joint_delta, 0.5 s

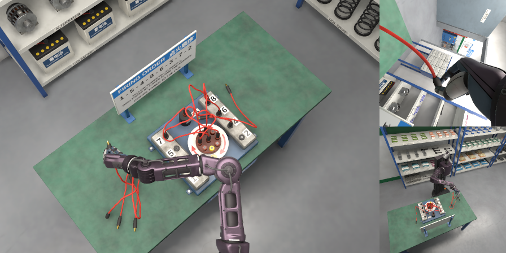R joints 120 55 -114 100 48 -40 -7, 642 -251 360, 74 -50 -45, 56 83 0, 2, tips 13 29 103, 13 50 104, 6 38 52, -9 36 47, -18 35 43. Torso joints 653. Base. Camera 152 -19 1744, 21 -31 -93, -82 -57 1

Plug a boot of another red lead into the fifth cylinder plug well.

R374513481567303211838498t503525488i505477488m500500500r500500500l501499501 B500500500
